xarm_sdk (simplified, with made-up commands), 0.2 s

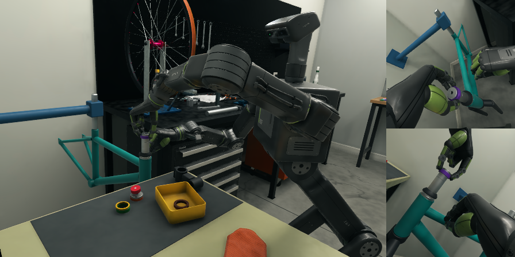R 526 -93 18, 62 36 -69, 61 33 72, 0, tips 14 41 124, 21 51 126, 4 50 125, -12 51 122, -28 53 109. L 526 -5 119, 1 0 -100, -82 57 -1, 29, tips 15 -24 125, 25 -67 126, 6 -67 125, -10 -43 56, -22 -42 51. Base. Camera 414 896 414, -6 -96 -28, -100 4 6
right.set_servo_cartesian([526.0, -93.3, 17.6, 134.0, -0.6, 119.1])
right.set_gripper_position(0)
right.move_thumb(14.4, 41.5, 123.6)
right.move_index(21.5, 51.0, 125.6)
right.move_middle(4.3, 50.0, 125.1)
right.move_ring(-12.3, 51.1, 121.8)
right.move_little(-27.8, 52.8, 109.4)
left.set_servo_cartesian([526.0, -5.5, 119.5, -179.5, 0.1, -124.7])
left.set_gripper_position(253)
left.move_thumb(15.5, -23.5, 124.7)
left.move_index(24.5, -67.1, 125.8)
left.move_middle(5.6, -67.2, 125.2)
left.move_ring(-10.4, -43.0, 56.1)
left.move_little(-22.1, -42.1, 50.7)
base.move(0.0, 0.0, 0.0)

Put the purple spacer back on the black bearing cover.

right.set_servo_cartesian([526.1, -93.2, 17.6, 134.0, -0.6, 119.1])
right.move_thumb(14.6, 43.6, 123.0)
right.move_index(20.7, 48.1, 124.6)
right.move_middle(4.4, 49.4, 124.7)
right.move_ring(-12.3, 51.2, 121.8)
right.move_little(-27.6, 53.5, 109.4)
left.set_servo_cartesian([525.8, -5.6, 95.2, -179.5, 0.1, -124.7])
left.set_gripper_position(126)
left.move_thumb(16.7, -33.4, 122.7)
left.move_index(23.1, -62.4, 124.4)
left.move_middle(5.5, -62.7, 123.7)
left.move_ring(-10.5, -43.3, 56.1)
left.move_little(-21.7, -42.1, 50.6)
base.move(-0.2, -0.1, 0.0)
